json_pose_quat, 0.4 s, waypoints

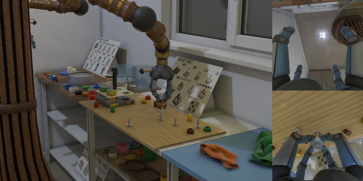R 616 -294 111, 0 0 -100, 94 34 0, 36, tips 0 -28 178, 28 0 177, 0 27 178, -28 0 177. L 111 654 310, 0 0 -100, 66 -75 0, 195, tips 0 110 179, 110 0 179, 0 -110 179, -110 0 179. Base. Camera -548 -2062 698, 48 84 -25, 87 -49 0
{"right": {"position": [0.616, -0.294, 0.111], "rotation": [0.001, 0.577, 0.817, 0.000], "gripper": 0.036, "thumb": [0.000, -0.028, 0.178], "index": [0.028, 0.000, 0.177], "middle": [0.000, 0.027, 0.178], "ring": [-0.028, 0.000, 0.177]}, "left": {"position": [0.111, 0.654, 0.310], "rotation": [0.002, -0.936, -0.352, 0.000], "gripper": 0.195, "thumb": [0.000, 0.110, 0.179], "index": [0.110, 0.000, 0.179], "middle": [0.000, -0.110, 0.179], "ring": [-0.110, 0.000, 0.179]}, "base": [0.000, 0.000, 0.000]}

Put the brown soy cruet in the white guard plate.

{"right": {"position": [0.592, -0.185, 0.176], "rotation": [0.001, 0.363, 0.932, 0.000], "gripper": 0.021, "thumb": [0.000, -0.015, 0.171], "index": [0.007, 0.000, 0.167], "middle": [0.000, 0.006, 0.167], "ring": [-0.008, 0.000, 0.167]}}
